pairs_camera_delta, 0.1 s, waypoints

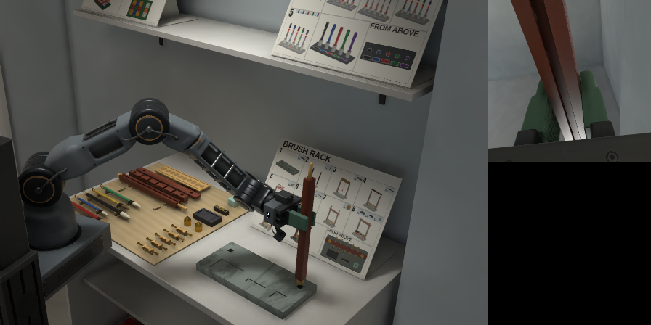R 159 147 1454, 75 31 -58, 66 -31 69, 22. Base. Camera 986, 2 -90 -43

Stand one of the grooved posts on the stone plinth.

position x=-2 y=+8 z=+1 grip=-22 | base forward=+0 left=+0 turn_left=+0.0
